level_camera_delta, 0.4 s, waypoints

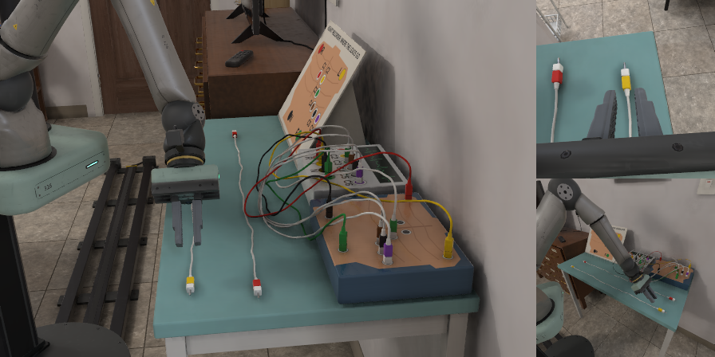R -146 503 937, 7 69 -72, -100 2 -7, 19. Base. Camera 567, -1 39 92, 100 3 0

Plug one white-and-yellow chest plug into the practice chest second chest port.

R501516500499498502500 B500500500
